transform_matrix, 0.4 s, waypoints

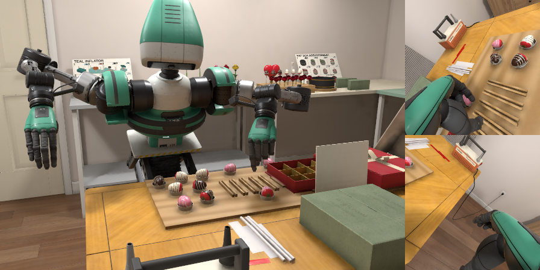R 427 -415 135, 0 0 -100, 100 0 0, 96, tips 15 -12 123, 21 106 124, 4 106 125, -13 107 122, -28 104 102. L 554 135 83, 0 1 -100, -79 61 0, 19, tips 15 -23 125, 15 -70 125, 7 -43 74, -10 -41 65, -22 -38 59. Base. Camera 1442 -349 435, -91 33 -25, 34 94 -1
right matrix: 0.002 1.000 -0.001 0.427 1.000 -0.002 -0.001 -0.415 -0.001 -0.001 -1.000 0.135; gripper: 0.096; thumb: 0.015 -0.012 0.123; index: 0.021 0.106 0.124; middle: 0.004 0.106 0.125; ring: -0.013 0.107 0.122; little: -0.028 0.104 0.102
left matrix: -0.610 -0.792 0.003 0.554 -0.792 0.610 0.006 0.135 -0.007 0.002 -1.000 0.083; gripper: 0.019; thumb: 0.015 -0.023 0.125; index: 0.015 -0.070 0.125; middle: 0.007 -0.043 0.074; ring: -0.010 -0.041 0.065; little: -0.022 -0.038 0.059
base: 0.000 0.000 0.000

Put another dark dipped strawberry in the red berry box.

right matrix: 0.002 1.000 -0.001 0.427 1.000 -0.002 0.000 -0.415 0.000 -0.001 -1.000 0.134
left matrix: -0.520 -0.854 0.001 0.520 -0.854 0.520 0.001 -0.018 -0.002 0.000 -1.000 0.072; little: -0.021 -0.039 0.059
